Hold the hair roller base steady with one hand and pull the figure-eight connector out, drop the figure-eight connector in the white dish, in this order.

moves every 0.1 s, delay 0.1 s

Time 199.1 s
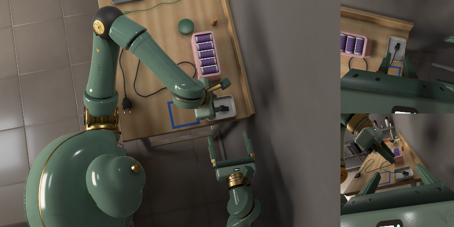C579 R544788290484521596599500517097e531810178 L537797316542591506514500401034e460746361

hold
hold
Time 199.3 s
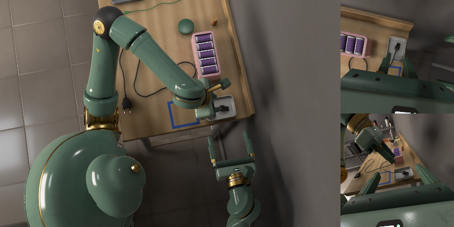C579 R544788290484521596599500517097e531810178 L537797316542591506514500401034e460746361

hold
hold
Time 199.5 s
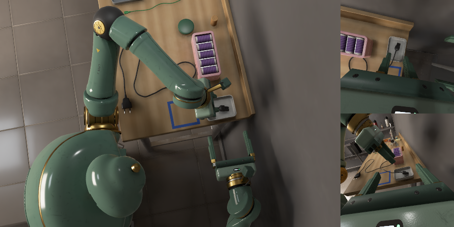C579 R544788290484521596599500517097e531810178 L537797316542591506514500401034e460746361

hold
hold
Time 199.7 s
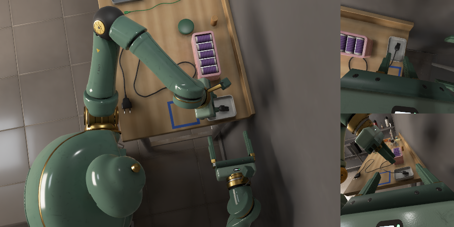C579 R544788290484521596599500517097e531810178 L537797316542591506514500401034e460746361

hold
hold
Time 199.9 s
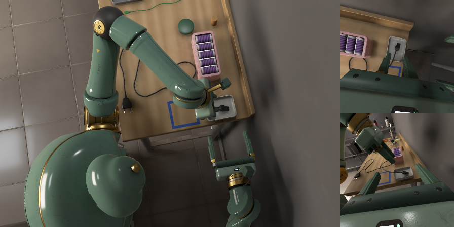C579 R544788290484521596599500517097e531810178 L537797316542591506514500401034e460746361

done
